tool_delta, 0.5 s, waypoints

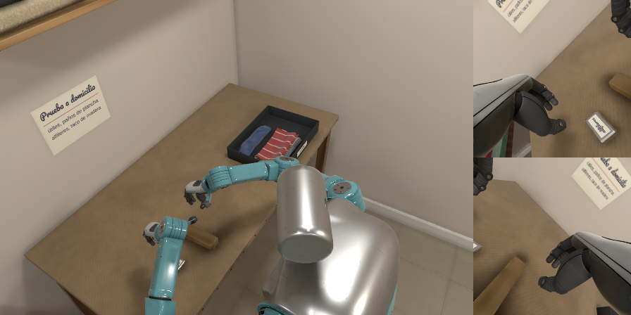R -208 1030 868, -5 100 4, -84 -7 53, 30, tips 15 24 124, 21 69 125, 4 70 126. L -322 1030 695, -6 100 4, 82 7 -56, 31, tips 15 -24 125, 21 -70 126, 4 -70 126. Base. Camera 2006, -4 68 74, 100 6 0

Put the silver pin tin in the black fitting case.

R500496509500502476509t500495500i500504500m500505500 L505503514499502530509t500504500i500496500m500496500 B500501500
